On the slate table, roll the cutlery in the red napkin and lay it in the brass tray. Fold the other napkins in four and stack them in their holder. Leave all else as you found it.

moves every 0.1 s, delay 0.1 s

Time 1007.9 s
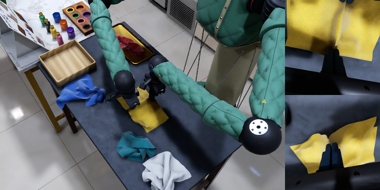C554 R489763421512599507448500585002e450694538 L512763434489599492448501586002e592676342

R500475502 L500475502
R500473502500501500500 L500473501
R500472502 L500473501500501500500e501487498
R500473502500501500500 L501473502e501486498
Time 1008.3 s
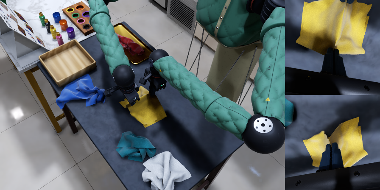C554 R489753421512599507449500586002e449689539 L512753435488599493448500586002e593671341

R500473502500501500500 L500473502500502500500e499484499
R499473503500502500500e498487498 L500473502500502500500e500487498
R499474504500503500500 L500474502500502500500e501490499
R497474507500505500500 L498474504500504500500e498487500
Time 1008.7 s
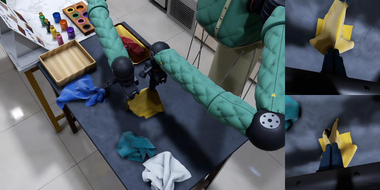C554 R489742422512599507451500587002e447683539 L512742435488599493451500587002e593664340

R494478514500508500500 L496478507500508500500e493489503
R488482522500511500500 L492482512500511500500
R484487529500513500500 L488487517500513500500
R483492533500514500500 L485492520500514499500
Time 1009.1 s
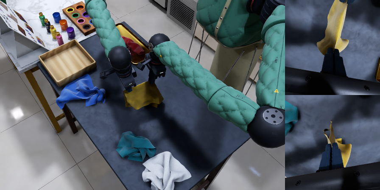C554 R485734428513599505463500593002e445680549 L510734438487599495462500593002e589660342

R482494533500514500500 L484494521500514500500
R482495533500514500500 L484495521500514500500
R483495533500513500500 L485495521500514500500
R483496533500513500500 L485496520500513500500e476498512
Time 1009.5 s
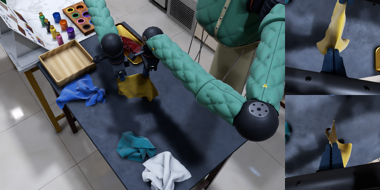C554 R477732441513599502482500598002e443679565 L503732446487599497482500598002e579659346

R483496534500513500500 L484496521500513501500
R483497533500513500500 L484497521500513501500
R483498534501513500500 L483498522500514500500
R482497533501513500500 L483497522500513500500
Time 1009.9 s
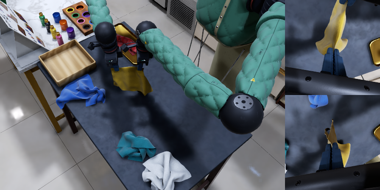C554 R470731455513599500501500600002e443678582 L496731455486599500501500600002e569658351

R482497533500513500500 L483497522500513501500
R487498525500510500500 L488498516500510501500
R495498513 L495498509
R501498502 Le497499502
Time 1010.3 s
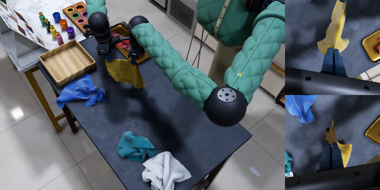C554 R463731468514599498517500599002e444678594 L489731463486599502517501599002e563659355

hold
hold
hold
hold
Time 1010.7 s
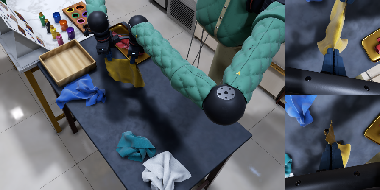C554 R463731467513599498517500599002e444678594 L489730463486599502517500599002e562657356

L501499500
R502499499 L502499499
hold
L502499499
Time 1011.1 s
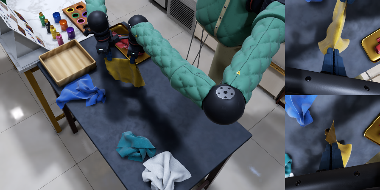C554 R463731467514599498517500599002e444678594 L489731463486599502517500599002e562658355

hold
hold
hold
hold
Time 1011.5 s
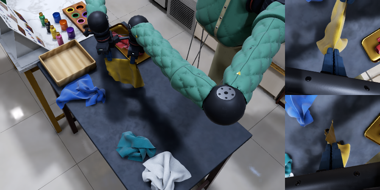C554 R463731467513599498517500599002e444678594 L489731462486599502517500599002e562658355

hold
hold
R494498513500505500500e502499511 L494498509500505500500
R487498526500510500500e505498526 L486498518500510500500
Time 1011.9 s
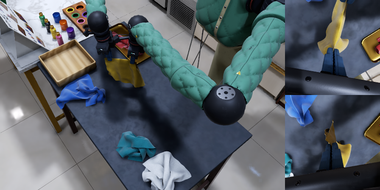C554 R463731468514599498517500599002e445678596 L489731463486599502518500598002e561658356

R483498534500512500500e507498534 L483499524500512500500
R485499533500511500500e507499530 L483499524500510500500
R485500532500510500500e508500531 L483499523500510500500
R485500530500510500500e508498527 L484499522500510500500
